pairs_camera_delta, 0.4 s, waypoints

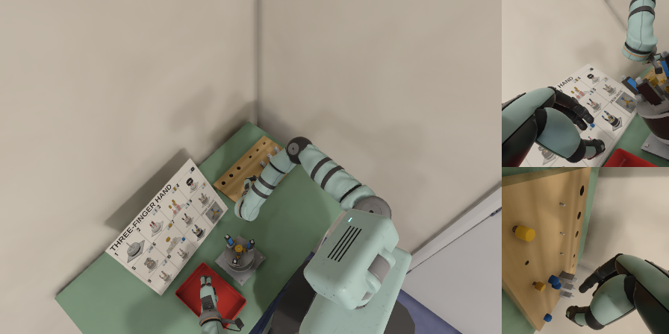R 41 63 1365, 68 -18 71, -62 -66 43, 13, tips 13 21 104, 13 57 106, 6 36 62. L -130 386 1093, -2 -5 100, 37 93 6, 24, tips 13 -21 104, 18 -58 105, 4 -58 105. Base. Camera 2086, -1 -53 -85

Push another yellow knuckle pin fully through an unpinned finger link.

R: position x=+15 y=+4 z=+40 rotation rx=+0.6 ry=+2.4 rz=+2.7 grip=-1 thumb thumb_x=+0 thumb_y=+0 thumb_z=+0 index index_x=+0 index_y=+0 index_z=+0 middle middle_x=+0 middle_y=+0 middle_z=+0 | L: position x=+0 y=+0 z=+0 rotation rx=-0.1 ry=+0.1 rz=+0.1 grip=-1 thumb thumb_x=+0 thumb_y=+0 thumb_z=+0 index index_x=+0 index_y=+0 index_z=+1 middle middle_x=+0 middle_y=+0 middle_z=+0 | base forward=+0 left=+0 turn_left=+0.0
